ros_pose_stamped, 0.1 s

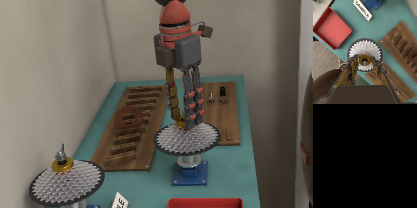R 471 41 154, -1 0 -100, 68 -73 0, 46. Base. Camera 445 867 577, 9 -90 -43, -99 -4 -12
pose: {position: {x: 0.4710, y: 0.0407, z: 0.1539}, orientation: {x: -0.931, y: -0.364, z: 0.003, w: 0.001}}
gripper: {position: 0.0459}
base: {forward: 0.0000, left: 0.0000, turn_left: 0.000}

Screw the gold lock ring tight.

pose: {position: {x: 0.4714, y: 0.0412, z: 0.1540}, orientation: {x: -0.931, y: -0.366, z: 0.003, w: 0.001}}
gripper: {position: 0.0059}
